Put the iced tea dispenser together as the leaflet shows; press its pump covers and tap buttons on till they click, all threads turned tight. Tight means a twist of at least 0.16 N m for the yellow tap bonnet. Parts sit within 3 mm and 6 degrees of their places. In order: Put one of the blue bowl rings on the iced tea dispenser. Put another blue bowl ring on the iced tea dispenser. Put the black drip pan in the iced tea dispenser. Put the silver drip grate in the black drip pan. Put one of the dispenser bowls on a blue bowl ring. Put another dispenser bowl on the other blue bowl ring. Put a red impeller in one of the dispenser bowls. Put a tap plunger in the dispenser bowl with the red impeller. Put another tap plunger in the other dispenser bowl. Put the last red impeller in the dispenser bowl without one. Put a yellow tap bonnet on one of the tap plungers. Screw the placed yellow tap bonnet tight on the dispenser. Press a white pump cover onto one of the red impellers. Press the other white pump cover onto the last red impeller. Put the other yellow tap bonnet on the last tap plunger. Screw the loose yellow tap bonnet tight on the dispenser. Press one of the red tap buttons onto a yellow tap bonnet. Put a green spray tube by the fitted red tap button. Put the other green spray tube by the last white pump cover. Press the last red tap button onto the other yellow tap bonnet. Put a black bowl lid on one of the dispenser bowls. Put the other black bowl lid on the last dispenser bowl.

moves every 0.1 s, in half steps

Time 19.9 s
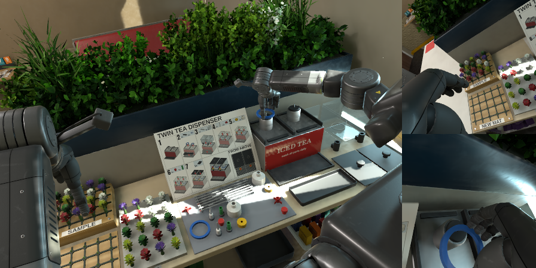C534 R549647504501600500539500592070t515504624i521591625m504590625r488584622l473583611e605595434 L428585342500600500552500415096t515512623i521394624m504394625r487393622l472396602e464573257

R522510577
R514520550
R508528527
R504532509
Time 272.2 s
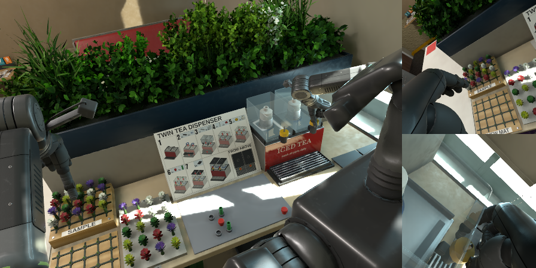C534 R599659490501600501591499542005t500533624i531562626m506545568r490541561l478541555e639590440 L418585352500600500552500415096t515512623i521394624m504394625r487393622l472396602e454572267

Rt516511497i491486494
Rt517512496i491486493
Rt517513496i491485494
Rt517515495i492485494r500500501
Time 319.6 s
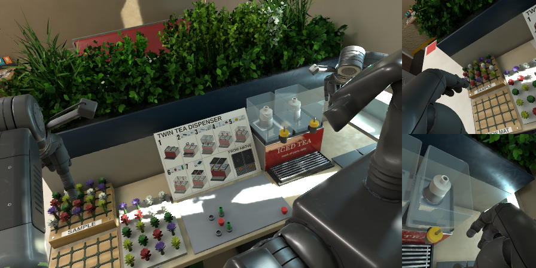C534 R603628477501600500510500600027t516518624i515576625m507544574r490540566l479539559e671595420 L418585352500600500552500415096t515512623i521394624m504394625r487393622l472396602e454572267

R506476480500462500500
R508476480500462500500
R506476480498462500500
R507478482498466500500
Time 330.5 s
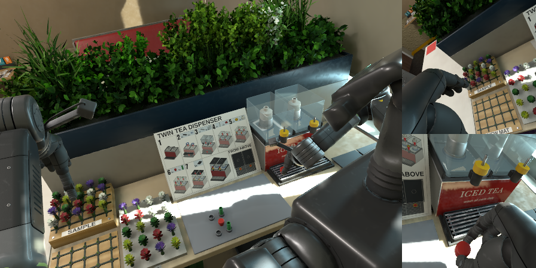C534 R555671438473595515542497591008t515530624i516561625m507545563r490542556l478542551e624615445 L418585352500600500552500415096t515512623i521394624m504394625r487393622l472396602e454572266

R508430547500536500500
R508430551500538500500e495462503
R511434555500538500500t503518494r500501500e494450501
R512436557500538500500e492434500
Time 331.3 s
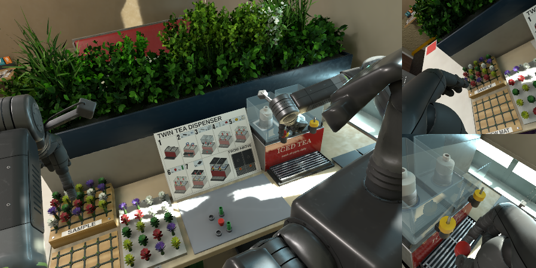C534 R560646462484595527582497557008t516530624i516562625m507545563r490543556l478542551e622592445 L418585352500600500552500415096t515512623i521394624m504394625r487393622l472396602e454572267

R521470573500536500500e487444488
R521478571500534500500e485452489
R519490562500530500500e484462491
R516500548500522500500e485480495
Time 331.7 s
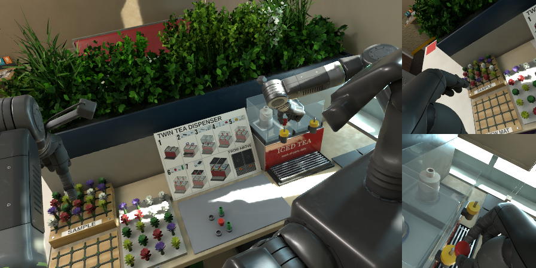C534 R563643474490595529592497540008t516530624i516562625m507545563r490543556l478542551e620583442 L418585352500600500552500415096t515512623i521394624m504394625r487393622l472396602e454572267

R512510530502514500500e492496500
R507520513e492504502
R503518504500502500500e495508503
R502510500
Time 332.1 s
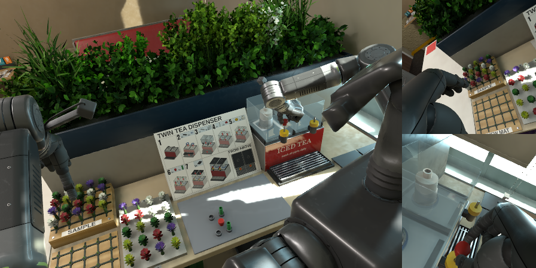C534 R564646478492595530594497533008t516530624i516562625m507545563r490543556l478542551e618582443 L418585352500600500552500415096t515512623i521394624m504394625r487393622l472396602e454572267

hold
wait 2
R504500499
R504502497
R504506497500502500500
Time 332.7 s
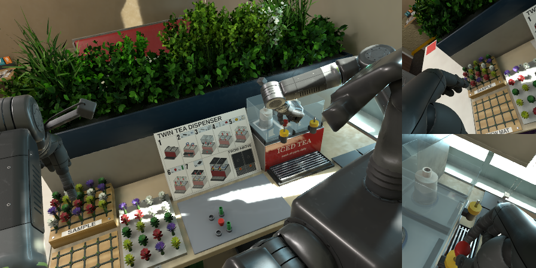C534 R564647478492595530594497533008t516530624i516562625m507545563r490543556l478542551e618583443 L418585352500600500552500415096t515512623i521394624m504394625r487393622l472396602e454572267

R502508500
R502508500
R502506500
R502506500
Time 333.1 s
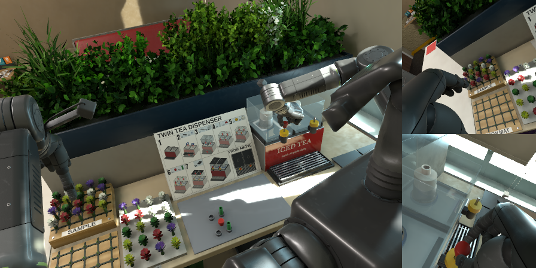C534 R564648478493595530594497533008t516530624i516562625m507545563r490543556l478542551e617584443 L418585352500600500552500415096t515512623i521394624m504394625r487393622l472396602e454572267

R502508502
R502510502
R502510502
hold
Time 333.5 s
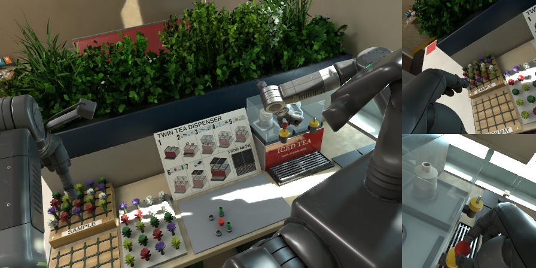C534 R564650478493595530594497533008t516530624i516562625m507545563r490543556l478542551e617585443 L418585352500600500552500415096t515512623i521394624m504394625r487393622l472396602e454572267

R502502500
R502500500
hold
hold
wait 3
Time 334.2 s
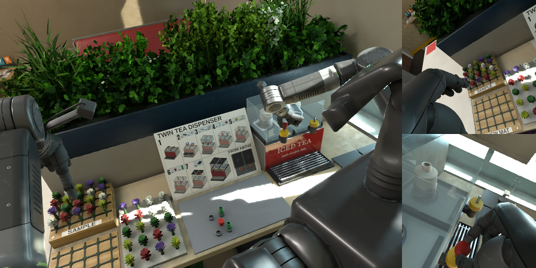C534 R564650478493595530594497533008t516530624i516562625m507545563r490543556l478542551e617585443 L418585352500600500552500415096t515512623i521394624m504394625r487393622l472396602e454572267

R502504502t503522493i503480493
R501508504t504532487i505470486l500500501
R501512506t505534485i506467484
R501516506i505466483
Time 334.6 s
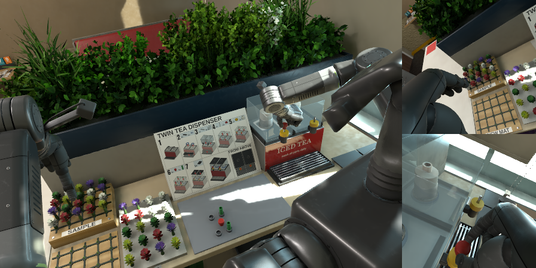C534 R564651478492595530594497533007t517531624i516562625m507545563r490543556l478542551e617585443 L418585352500600500552500415096t515512623i521394624m504394625r487393622l472396602e454572267

R501520506498498498500l501500500
R502522508t503533485
R502526510
R500528512
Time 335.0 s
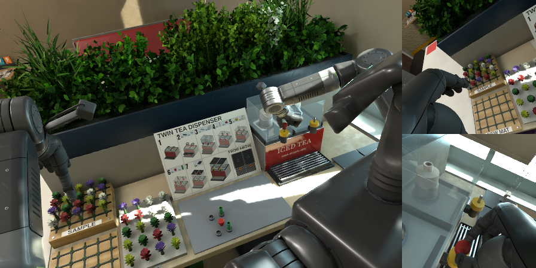C534 R564651478493595531594497533006t518532624i516562625m507545563r490543556l478542551e617586444 L418585351500600500552500415096t515512623i521394624m504394625r487393622l472396602e454572267

R500530512
hold
hold
R504520507
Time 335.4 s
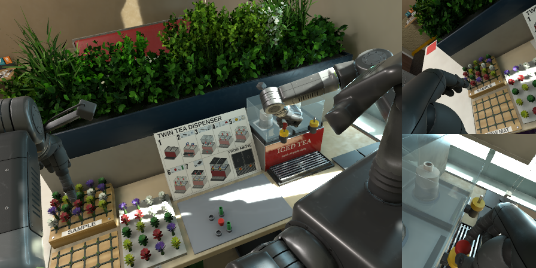C534 R564651478493595531594497533006t518532624i516562625m507545563r490543556l478542551e616586444 L418585351500600500552500415096t515512623i521394624m504394625r487393622l472396602e454572267

R505510503
R506502499
R505498497
R505498497
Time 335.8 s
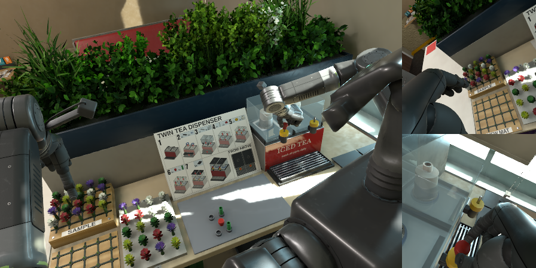C534 R565651478493595530594497533006t518532624i516562625m507545563r490543556l478542551e617586444 L418585353500600500552500415096t515512623i521394624m504394625r487393622l472396602e454572267

R504498497
hold
hold
hold
Rt501518494i503482493
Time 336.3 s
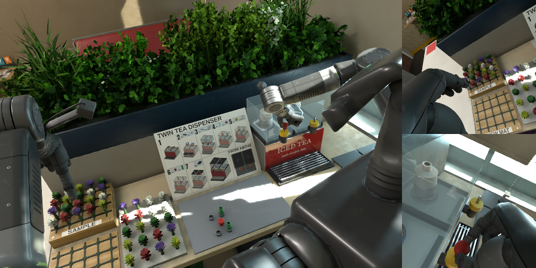C534 R565651478493595529594497533006t518531624i516562625m507545563r490543556l478542551e617585444 L418585352500600500552500415096t515512623i521394624m504394625r487393622l472396602e454572267

Rt499500500i500499500
Rt500499500i500501500
Rt500499500i499501500
Rt501499500i500502500
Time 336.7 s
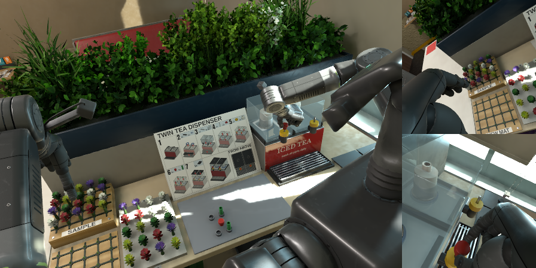C534 R565650478493595529594497533010t518529624i516564626m507545563r490543556l478542551e617585443 L418585352500600500552500415096t515512623i521394624m504394625r487393622l472396602e454572267

Rt500498500i500502500
Rt499493499i500507499m500498503r500498503l500498502
Rt498494500m500498507r500499503l500499503
Rt498496500m500499509r500498507l501498506
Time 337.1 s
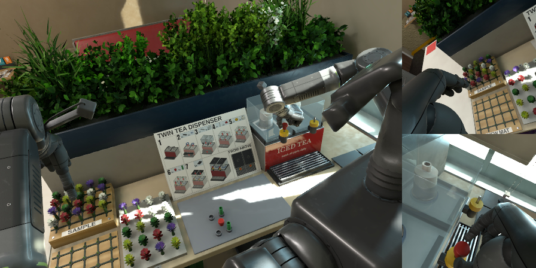C534 R565650478493595529594497533017t517524624i516569625m507543566r490542558l478541553e617585443 L418585352500600500552500415096t515512623i521394624m504394625r487393622l472396602e454572267

Ri499501500
Rt499500500m499501504r500500504l500500503
Rm499500502r500500502l500500502
Rm500500502r500500502l500500502
hold
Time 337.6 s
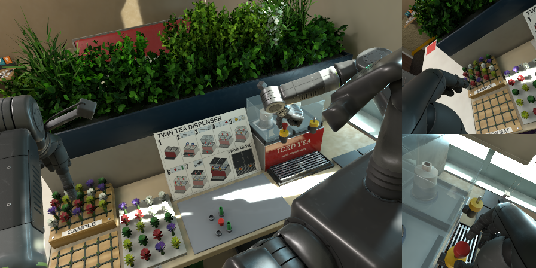C534 R565651478493595529594497533019t515523624i515571625m506543574r490541565l478540559e617585443 L418585352500600500552500415096t515512623i521394624m504394625r487393622l472396602e454572267

hold
R502482500r500499501
R502468498t499502500i500498500
R498462492500498500500t500504500i501496500
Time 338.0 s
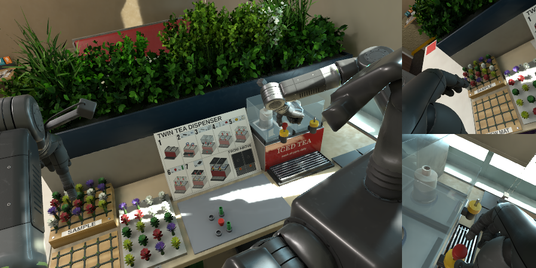C534 R565647477493595529594497534018t515524624i515570625m507543574r490540566l479540559e618584443 L418585352500600500552500415096t515512623i521394624m504394625r487393622l472396602e454572267

R491470486500494498500t501515497i502486497m500500498r500500498l500500498
R474480475498488498500t500503500i500497500m499500500r499500500l500499500e481482496
R455488460495482497500t501511497i501489497m500500498r500500498l500500499e464480495
R436500448495476495500t499493502i499507502m500500501r500500501l501500501e441470490
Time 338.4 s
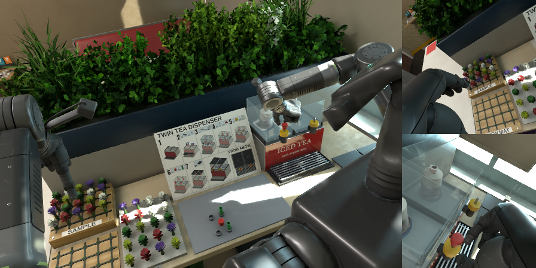C534 R558643471492596527590496542003t516533623i516560623m506543573r490540565l478539558e615581442 L418585352500600500552500415096t515512623i521394624m504394625r487393622l472396602e454572266

R422510438494472493500e428474488
R417520435494470493500t499492502i499508502e420490490
R417528435493470493500e421504492
R420536437493470493500e420512490
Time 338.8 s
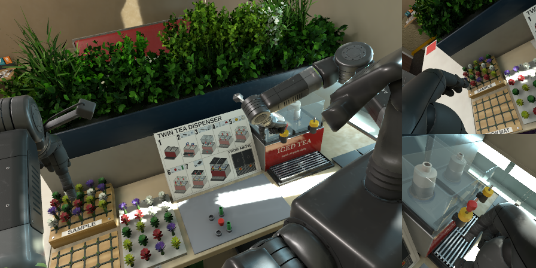C534 R541648458492597521580493560014t515526625i515568626m506543574r490540566l479539559e599578440 L418585352500600500552500415096t515512623i521394624m504394625r487393622l472396602e454572267

R420538439493470493500
R420544439494468493500
R420544439494468493500
R423548440494470493500
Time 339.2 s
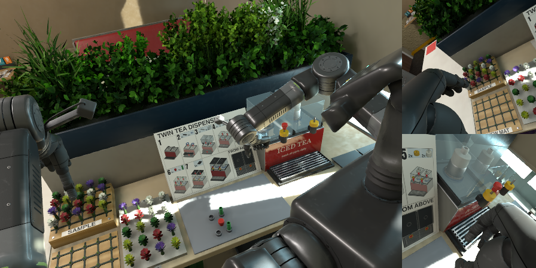C534 R524657446494599516564492576014t515526625i515568626m506543574r490540566l479539559e583583437 L418585352500600500552500415096t515512623i521394624m504394625r487393622l472396602e454572267

R423550442493470493500
R425554444493470495500
R425558444493468495500
R428562445495470495500e435560470
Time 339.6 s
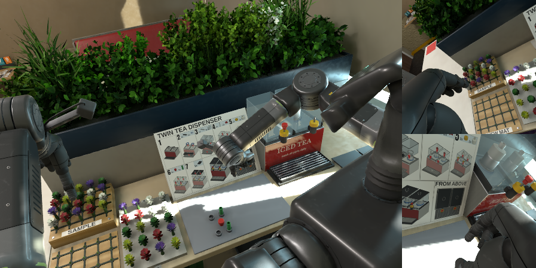C534 R511667436495599511549493587014t515526625i515568626m506543574r490540566l479539559e569591432 L418585352500600500552500415096t515512623i521394624m504394625r487393622l472396602e454572267

R430566447494470493500e443582473
R435570452494470493500e459604478
R442576457493470495500e464610475
R454578464495472495500e476604474
